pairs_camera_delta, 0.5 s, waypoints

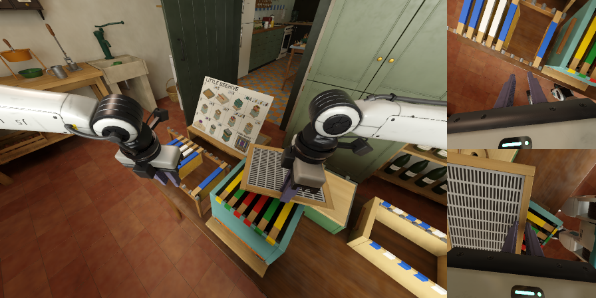R 175 128 423, -1 72 70, -27 67 -69, 17. L -160 97 455, 3 56 83, 99 10 -10, 30. Base. Camera 653, 0 -72 -69

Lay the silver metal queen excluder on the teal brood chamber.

R: position x=-74 y=+31 z=-7 rotation rx=+0.3 ry=+10.5 rz=+9.9 grip=-17 | L: position x=+0 y=+0 z=+0 | base forward=+0 left=+0 turn_left=+0.0
